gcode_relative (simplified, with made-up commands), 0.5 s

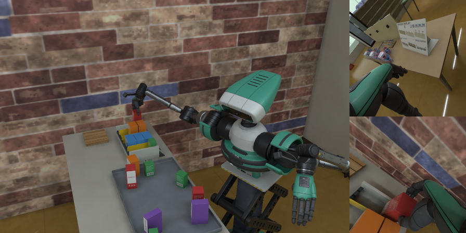R 134 -829 1000, -1 0 -100, -34 -94 0, 46, tips 15 16 125, 24 77 125, 6 77 125, -10 43 56, -22 42 51. L 299 401 1086, -1 1 -100, -87 -50 0, 96, tips 15 12 123, 21 -106 124, 4 -106 125, -13 -107 122, -28 -104 102. Base. Camera 1226 781 1914, -60 -67 -44, -75 67 0

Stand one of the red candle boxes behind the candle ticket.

T1 G91 G1 X-2.0 Y1.1 Z-27.6 A0.0 B0.0 C0.0 S31.0
T1 M100 (thumb) 1.3 0.1 0.0
